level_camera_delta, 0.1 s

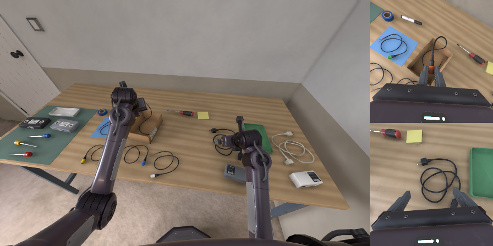R 221 558 401, -4 83 55, 100 0 8, 110. L -239 453 505, -12 84 53, 94 -7 32, 14. Camera 656, 0 72 69, 100 0 0

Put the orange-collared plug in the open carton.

R500500500 L502525503493499495486
